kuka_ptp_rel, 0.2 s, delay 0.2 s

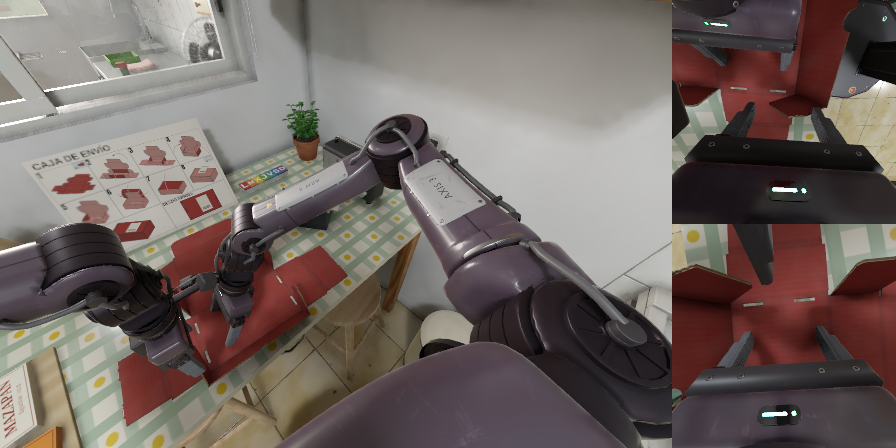R joints 94 23 -118 95 -36 12 71, 462 40 18, -3 48 -88, 100 6 0, 90. L joints 109 29 -114 114 -70 11 86, 405 96 88, -2 0 -100, -100 -5 2, 81. Torso joints 630. Base. Camera 117 -46 593, 58 -39 -72, -56 -83 0

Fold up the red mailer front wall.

R: PTP_REL {A1 0.03, A2 0.03, A3 0.01, A4 0.08, A5 -0.01, A6 -0.04, A7 0.03}
R: GRIP(89.7)
L: PTP_REL {A1 -0.79, A2 -1.02, A3 -0.55, A4 -3.87, A5 0.31, A6 0.44, A7 -2.69}
L: GRIP(79.9)
